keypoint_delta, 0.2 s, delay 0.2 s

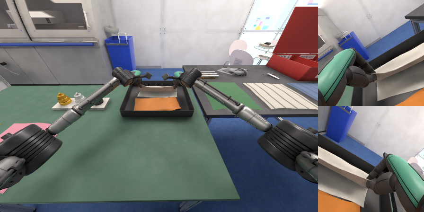R 93 333 566, -12 92 38, 1 -39 92, 0, tips 12 39 124, 17 50 125, 6 45 63, -10 43 56, -22 42 51. L -111 329 572, 12 91 39, 0 39 -92, 0, tips 14 -39 125, 17 -51 126, 6 -45 63, -10 -43 56, -22 -42 51. Base. Head 0 28. Camera 396, 0 66 75, 100 0 0

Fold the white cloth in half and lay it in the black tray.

R498518498502503489502505490t505519493i503483493m500500501r500500500l500500500 L500517499499503488499505489t503479492i504520491m500500500r500500500l501501500
